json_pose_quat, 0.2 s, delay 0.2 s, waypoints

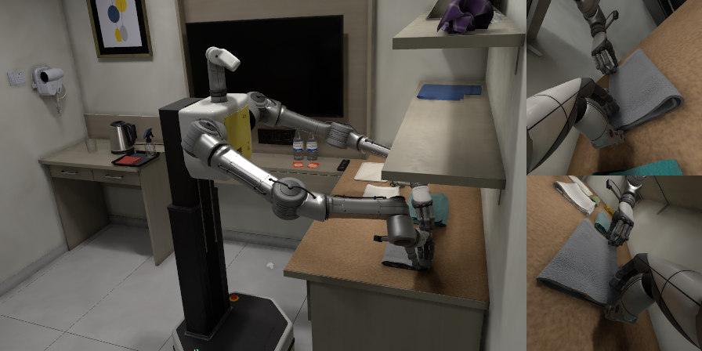R 818 -141 33, 21 16 -96, 23 95 21, 39, tips 14 23 134, 25 78 135, 7 78 135, -11 79 131. L 809 111 34, 20 -17 -96, -21 95 -22, 40, tips 14 -23 134, 25 -79 135, 7 -79 135, -11 -79 132. Base. Camera 884 -1544 887, -37 86 -36, 93 37 -7
{"right": {"position": [0.818, -0.141, 0.033], "rotation": [0.094, 0.127, 0.983, 0.096], "gripper": 0.039, "thumb": [0.014, 0.023, 0.134], "index": [0.025, 0.078, 0.135], "middle": [0.007, 0.078, 0.135], "ring": [-0.011, 0.079, 0.131]}, "left": {"position": [0.809, 0.111, 0.034], "rotation": [0.090, -0.118, 0.984, -0.099], "gripper": 0.040, "thumb": [0.014, -0.023, 0.134], "index": [0.025, -0.079, 0.135], "middle": [0.007, -0.079, 0.135], "ring": [-0.011, -0.079, 0.132]}, "base": [0.000, 0.000, 0.000]}

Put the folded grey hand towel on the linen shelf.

{"right": {"position": [0.820, -0.140, 0.019], "rotation": [0.095, 0.127, 0.983, 0.095], "gripper": 0.038, "thumb": [0.014, 0.024, 0.134]}, "left": {"position": [0.810, 0.111, 0.019], "rotation": [0.091, -0.119, 0.984, -0.098], "middle": [0.007, -0.078, 0.135]}}
